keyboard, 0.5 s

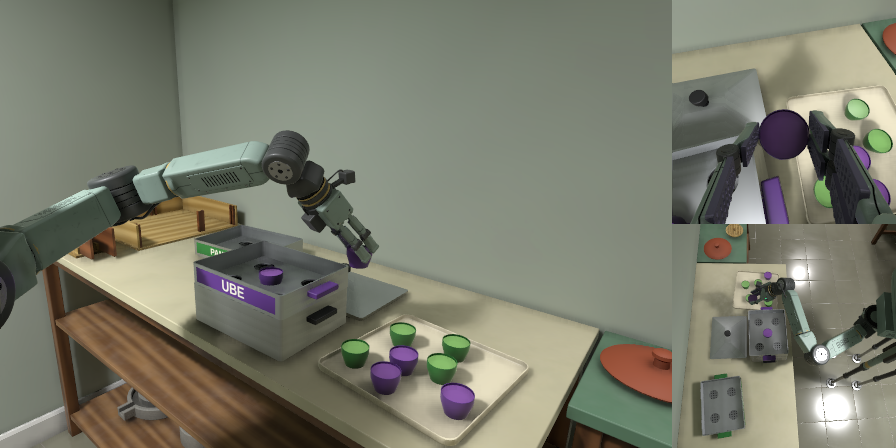R 49 281 857, 53 75 39, 60 -1 -80, 52. Base. Camera 485, 1 27 96, 100 -2 0

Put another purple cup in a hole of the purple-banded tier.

> a85 r4 w38 q2 x4
